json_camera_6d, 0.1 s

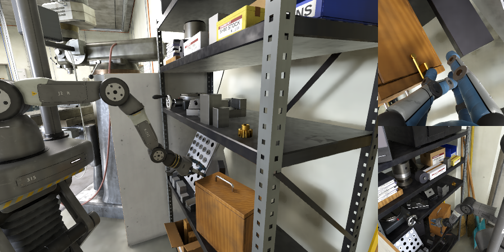R 50 211 805, 77 47 43, 43 -88 18, 0, tips 0 20 113, 19 0 131, 0 24 130, -17 0 131. Camera 1157, -3 -97 -23
{"arm": {"position": [0.050, 0.211, 0.805], "rotation": [-0.469, -0.047, 0.882, 0.433, -0.882, 0.184], "gripper": 0.000, "thumb": [0.000, 0.020, 0.113], "index": [0.019, 0.000, 0.131], "middle": [0.000, 0.024, 0.130], "ring": [-0.017, 0.000, 0.131]}}

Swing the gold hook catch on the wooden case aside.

{"arm": {"position": [0.043, 0.218, 0.801], "rotation": [-0.469, -0.047, 0.882, 0.433, -0.883, 0.183], "gripper": 0.000, "thumb": [0.000, 0.024, 0.109], "index": [0.019, 0.000, 0.131], "middle": [0.000, 0.020, 0.130], "ring": [-0.018, 0.000, 0.131]}}
